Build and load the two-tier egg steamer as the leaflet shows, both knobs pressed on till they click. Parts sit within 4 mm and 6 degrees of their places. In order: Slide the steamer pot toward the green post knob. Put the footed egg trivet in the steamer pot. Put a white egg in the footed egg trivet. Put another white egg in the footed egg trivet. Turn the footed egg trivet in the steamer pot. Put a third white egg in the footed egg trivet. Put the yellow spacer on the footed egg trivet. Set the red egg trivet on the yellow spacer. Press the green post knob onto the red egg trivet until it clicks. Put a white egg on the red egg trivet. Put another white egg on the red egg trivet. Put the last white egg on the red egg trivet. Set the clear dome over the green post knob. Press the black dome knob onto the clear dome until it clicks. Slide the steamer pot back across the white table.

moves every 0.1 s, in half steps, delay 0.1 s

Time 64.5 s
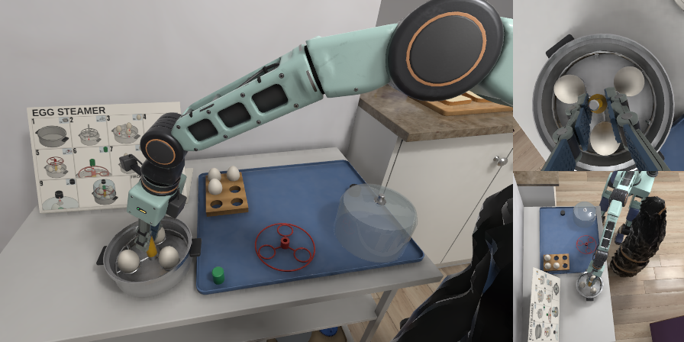C535 R441615349462592511529500596021e547515324

hold
hold
R500502500500500500510
hold
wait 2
R500486500
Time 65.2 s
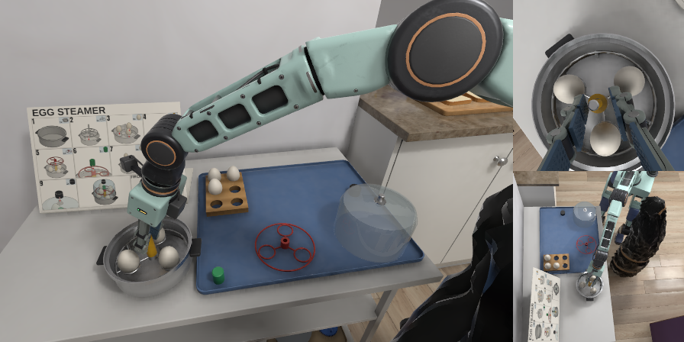C535 R441615349462592511529500596031e547515324

R500462500
R500434500
R500416500
R513422500499498498509
R535444504499492498500
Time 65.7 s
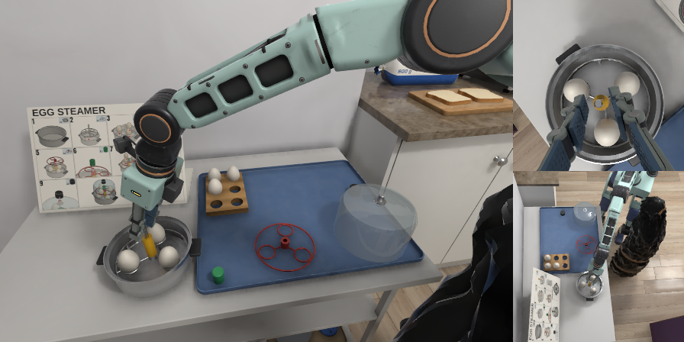C535 R441603349462592511529500596031e548507324

R561470507500488500500e544422533
R585492512499484498500
R598510512499480498500
R601520513501480497500
R601526513501480497500
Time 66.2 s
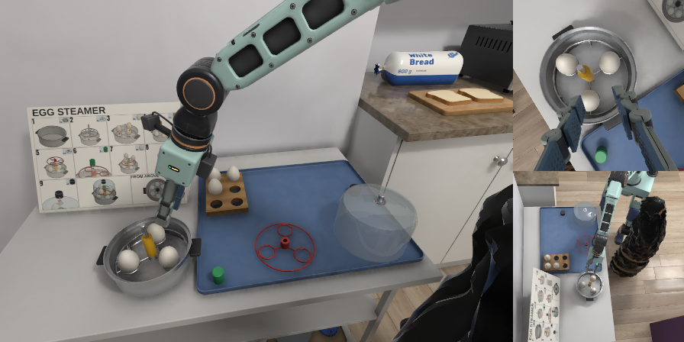C535 R459596351461592507517500599040e561487332

R598528512498480496500
R598532517498480496500
R596532517498482496500
R598532517498482496500
R596530517499480498500
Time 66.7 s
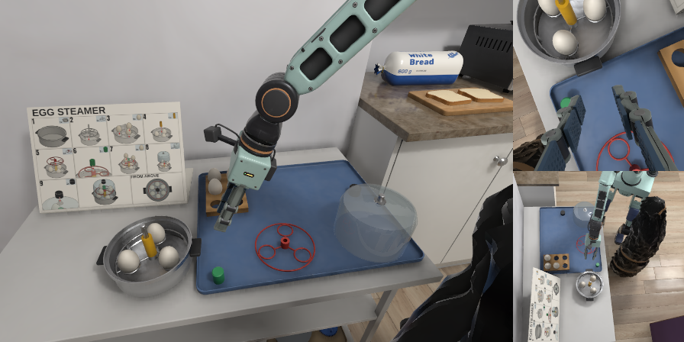C535 R486603355462593500499499600040e576478343

R597532519499480498500
R600534520499480498500
R594536518498482496500
R594540518498482496500
R578540517499484498500
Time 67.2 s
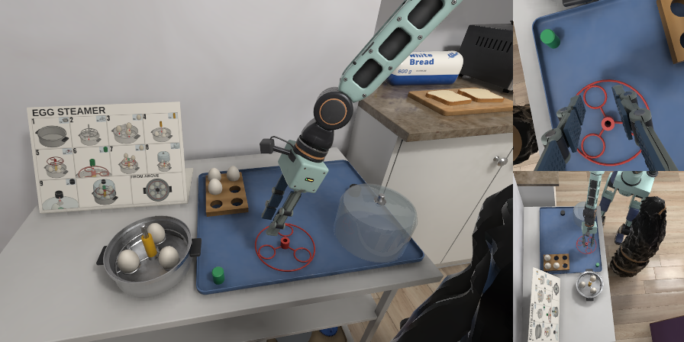C535 R512612359464593493481499598040e592478356

R557536513499488498500
R534526506
R512512501
hold
hold
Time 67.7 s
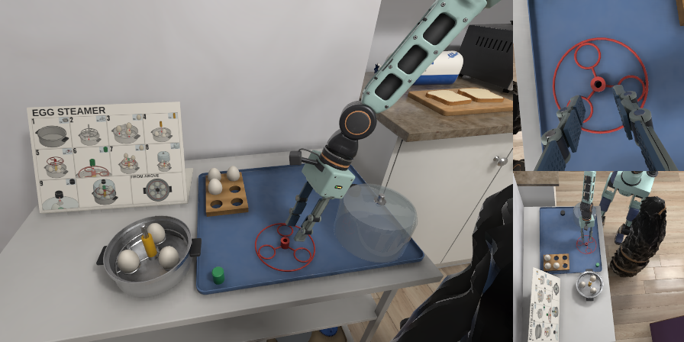C535 R526620362465593490472500596040e600482364

R501500502
R490508498
R472524493
R465536490500498500500
R472540493
